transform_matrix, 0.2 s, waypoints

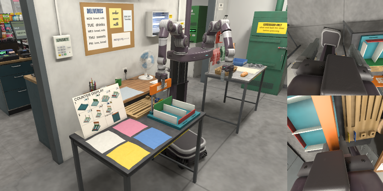R 164 -494 236, 0 0 -100, -97 -26 0, 26. L 458 -25 293, 0 0 -100, 0 -100 0, 94. Base. Camera 1468 -1558 832, -77 52 -37, 56 83 -1
right matrix: 0.259 -0.966 0.000 0.164 -0.966 -0.259 -0.005 -0.494 0.005 0.001 -1.000 0.236; gripper: 0.026
left matrix: 1.000 0.000 -0.002 0.458 0.000 -1.000 0.002 -0.025 -0.002 -0.002 -1.000 0.293; gripper: 0.094
base: 0.000 0.000 0.000

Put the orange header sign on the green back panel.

right matrix: 0.266 -0.964 0.000 0.164 -0.964 -0.266 -0.004 -0.495 0.004 0.001 -1.000 0.232; gripper: 0.000
left matrix: 1.000 0.000 -0.003 0.458 0.000 -1.000 0.003 -0.025 -0.003 -0.003 -1.000 0.293
